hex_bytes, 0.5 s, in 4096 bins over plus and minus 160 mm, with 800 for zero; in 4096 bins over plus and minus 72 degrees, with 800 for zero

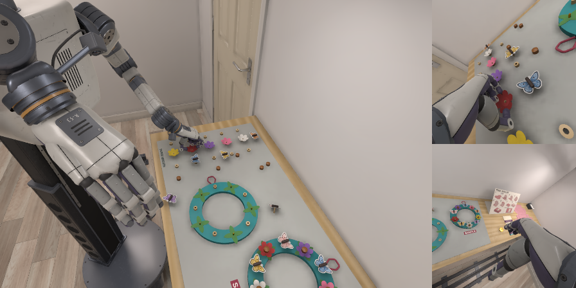R -138 294 221, 0 100 0, 87 0 -50, 96, tips 15 -12 123, 21 106 124, 4 106 125, -13 107 122, -28 104 102. L -111 781 804, 0 100 -1, -96 0 -29, 23, tips 16 -20 106, 16 -74 108, 7 -43 74, -10 -40 66, -22 -39 59. Base. Camera 800, 0 68 73, 100 0 0

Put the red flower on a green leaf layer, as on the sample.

800800800800800800000800800800800800800800800800800800800800800800899818663800800807C2A80080080080380C7FF8008007EC8008017F28088007FC800800800
